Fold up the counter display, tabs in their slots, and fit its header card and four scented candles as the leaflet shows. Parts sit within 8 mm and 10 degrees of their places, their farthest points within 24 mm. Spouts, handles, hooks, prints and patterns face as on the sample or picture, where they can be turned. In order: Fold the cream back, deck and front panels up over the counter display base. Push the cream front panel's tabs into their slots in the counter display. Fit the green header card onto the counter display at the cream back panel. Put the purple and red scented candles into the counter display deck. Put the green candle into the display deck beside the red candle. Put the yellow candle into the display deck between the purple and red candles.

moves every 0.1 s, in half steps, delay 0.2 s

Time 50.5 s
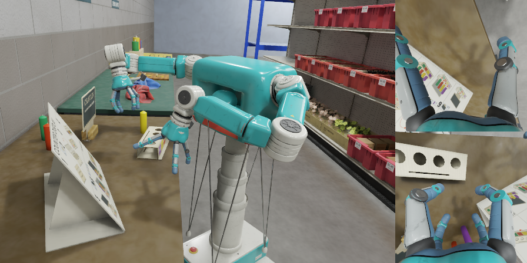C520 R432580529523594476433498426073t500453623i541500624m500539624r460500624e420548612 L480596460463593502587534536126t500579620i602500602m500398602r398500602e559566430

R417468490472480509500t500512500i487500500m500489500r512500500 L567464465511474521500
R416466489470480508500t500512500i494500500m500494500r506500500e500498500 L562468467511474521500t500498500
R416468489470480508500t500513499i494500499m500495499r505500499 L561468469511472521500t500501500
R422470491474482508500t500505498i492500497m500492497r508500497 L556470473512476519500t500502500
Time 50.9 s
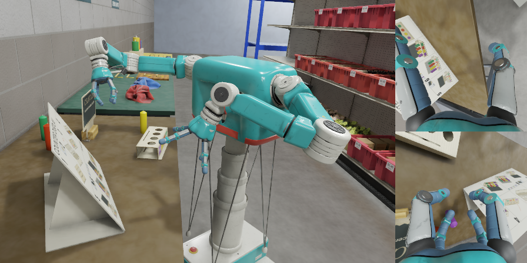C520 R413573526524588460445478419047t500465624i527500624m500526624r474500624e420548614 L496588451449586501571542556126t500568623i603500602m500397602r397500602e585564425

R435472492477484507500t500513495i478500490m500478490r522500490 L548474475510480515500
R447478494483488506500t500502500i499500500m500499500r501500500 L538480479507484511500t500508497i499500501m500501501r501500501
R461484495488492505500t500509498i490500496m500490496r510500496 L530484485504488509500t500497501i489500511m500511511r511500511
R480490498t500497503i510500505m500511505r489500505 L516490493t500503500i495500505m500505505r505500505
